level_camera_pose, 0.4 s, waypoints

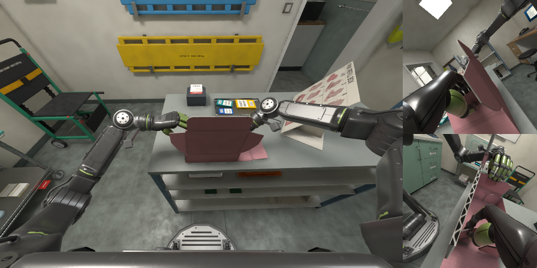R 136 485 336, -8 96 -28, -100 -8 3, 0, tips 8 41 123, 21 47 123, 9 54 125, -10 43 56, -22 42 51. L -53 398 343, 67 75 4, -74 67 -7, 27, tips 15 -26 124, 21 -68 125, 4 -68 125, -12 -66 122, -28 -69 109. Base. Head 0 49. Camera 1386, 0 75 66, 100 0 0
R534621334492596472400492503000t500500500i500500500m500500500r500500500l500500500 L487599336567575504426567493027t500500500i500500500m500500500r500500500l500500500 B500500500 E500500

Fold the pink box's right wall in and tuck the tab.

R534623334492595469400493503000t513527487i498488493m495483490 L493603335573568505432573493013t501489498i500505499m500504499r500502500l500502500
